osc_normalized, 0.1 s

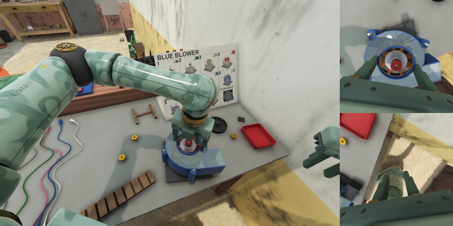R 390 -320 175, 0 0 -100, -30 -95 0, 34. L 407 22 132, 0 0 -100, -17 -99 0, 85. Base. Head 15 46. Camera 156 21 524, 67 18 -72, 26 -97 0

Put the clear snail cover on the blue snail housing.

[0.000, 0.000, 0.000, 0.000, 0.000, 0.000, 0.38, 0.001, 0.003, 0.002, 0.000, 0.000, 0.000, -0.79, 0.000, 0.000, 0.000, 0.000, 0.000]
